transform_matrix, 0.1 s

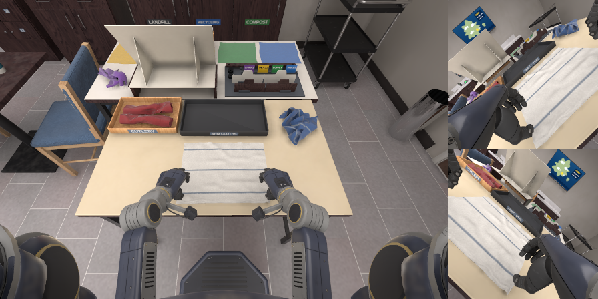R 366 -143 77, 19 4 -98, 96 19 20, 38, tips 15 21 125, 21 74 126, 4 74 126, -13 74 122, -28 76 110. L 366 142 77, 19 -5 -98, -96 18 -19, 38, tips 15 -20 124, 21 -73 125, 4 -73 125, -13 -74 122, -27 -76 109. Base. Head 0 56. Camera 100 0 707, 56 0 -83, 0 -100 0
right matrix: -0.191 0.963 0.192 0.366 0.982 0.186 0.043 -0.143 0.006 0.197 -0.980 0.077; gripper: 0.038; thumb: 0.015 0.021 0.125; index: 0.021 0.074 0.126; middle: 0.004 0.074 0.126; ring: -0.013 0.074 0.122; little: -0.028 0.076 0.110
left matrix: -0.189 -0.964 0.188 0.366 -0.982 0.183 -0.048 0.142 0.012 -0.193 -0.981 0.077; gripper: 0.038; thumb: 0.015 -0.020 0.124; index: 0.021 -0.073 0.125; middle: 0.004 -0.073 0.125; ring: -0.013 -0.074 0.122; little: -0.027 -0.076 0.109
base: 0.000 0.000 0.000
head: 0.000 0.979

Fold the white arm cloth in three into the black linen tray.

right matrix: -0.164 0.984 0.071 0.399 0.986 0.163 0.022 -0.130 0.011 0.074 -0.997 0.077; thumb: 0.015 0.020 0.125
left matrix: -0.162 -0.985 0.067 0.399 -0.987 0.161 -0.019 0.128 0.008 -0.069 -0.998 0.077; ring: -0.012 -0.074 0.122
